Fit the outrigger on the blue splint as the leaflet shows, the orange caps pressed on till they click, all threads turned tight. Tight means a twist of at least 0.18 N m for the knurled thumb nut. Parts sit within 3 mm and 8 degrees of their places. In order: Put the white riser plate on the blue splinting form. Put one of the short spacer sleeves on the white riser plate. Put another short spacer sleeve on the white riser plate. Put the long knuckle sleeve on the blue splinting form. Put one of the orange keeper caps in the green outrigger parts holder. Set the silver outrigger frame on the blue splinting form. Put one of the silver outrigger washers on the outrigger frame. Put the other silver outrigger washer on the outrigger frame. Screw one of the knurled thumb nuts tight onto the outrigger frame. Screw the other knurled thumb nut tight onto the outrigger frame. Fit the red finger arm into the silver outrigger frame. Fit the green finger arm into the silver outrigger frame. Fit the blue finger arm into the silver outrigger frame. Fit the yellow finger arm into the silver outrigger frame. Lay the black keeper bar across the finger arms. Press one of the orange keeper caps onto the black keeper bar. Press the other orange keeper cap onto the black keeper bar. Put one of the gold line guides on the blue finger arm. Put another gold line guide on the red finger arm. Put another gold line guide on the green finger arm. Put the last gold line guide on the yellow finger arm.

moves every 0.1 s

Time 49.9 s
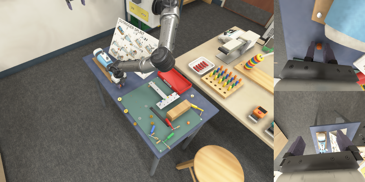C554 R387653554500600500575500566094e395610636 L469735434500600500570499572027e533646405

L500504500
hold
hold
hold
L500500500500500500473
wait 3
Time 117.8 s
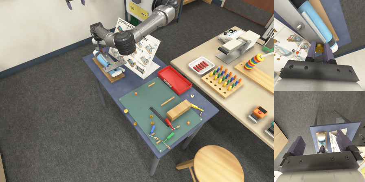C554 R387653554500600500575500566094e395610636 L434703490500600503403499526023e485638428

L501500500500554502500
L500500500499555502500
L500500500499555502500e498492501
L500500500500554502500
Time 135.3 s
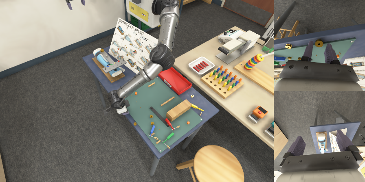C554 R387653554500600500575500566094e395610636 L482731380523596518472489595036e532642405

L503515502499498500500
L503510501
L501505500
hold
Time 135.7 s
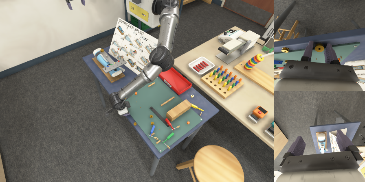C554 R387653554500600500575500566094e395610636 L483735380523596518470490595036e532645406

L500500500
hold
L501500500500500500464
hold
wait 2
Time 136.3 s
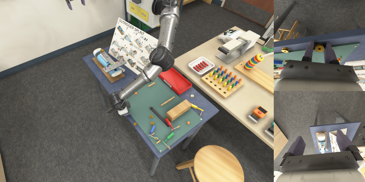C554 R387653554500600500575500566094e395610636 L483735380523596518471490595029e532645405

hold
hold
hold
hold
L499491503
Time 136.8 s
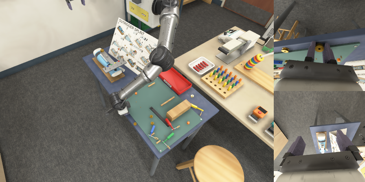C554 R387653554500600500575500566094e395610636 L483735381523596518471490595025e532645405

L497482507500498500500e506484497
L494476516499492501500e508479495
L490475525498486502500
L487477532498483502500
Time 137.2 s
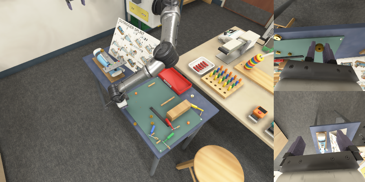C554 R387653554500600500575500566094e395610636 L480724389518597518457491590025e536637404

L486479535498483502500
L486479536498483502500
L485479536498482502500e505484499
L486480535498482502500e500484499
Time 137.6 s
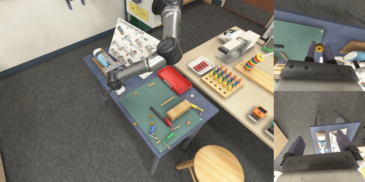C554 R387653554500600500575500566094e395609636 L473715405510598518435493576025e539631403

L486480535498482501500
L486480535498482501500
L486479534498482501500
L486480534497482501500
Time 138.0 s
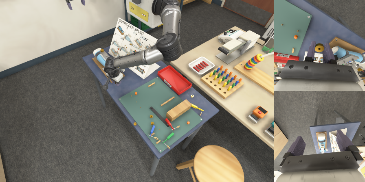C554 R387653554500600500575500566094e395610636 L467706420504599516417494556025e538625403

L486480535497482501500
L486479536497482501500e486485503
L487480535497482500500e481482505
L485479537497483500500
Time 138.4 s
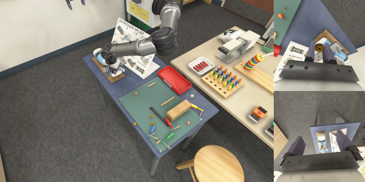C554 R387653554500600500575500566094e395609636 L461698435500599511405496532025e532618404

L485480539498483500500
L487484535498482499500
L490490528497482499500
L491495524497482499500
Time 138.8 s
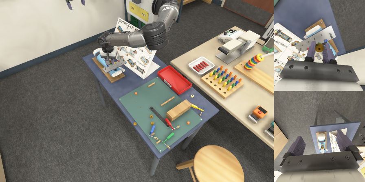C554 R387653554500600500575500566094e395610636 L455691450498600507400498506025e522613408

L491500523497482499500e477493509
L488502529497482499500e470493513
L486503537498483499500e463495518
L485503542498484499500e460499521
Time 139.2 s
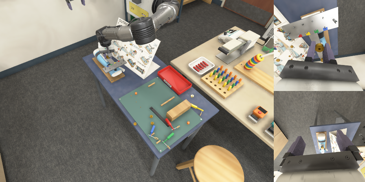C554 R387653554500600500575500566094e395610636 L450692464499600502402499480025e508610413

L485503542498486499500e461502522
L488503533499490499500e470502519
L492502521499493499500
L497500510
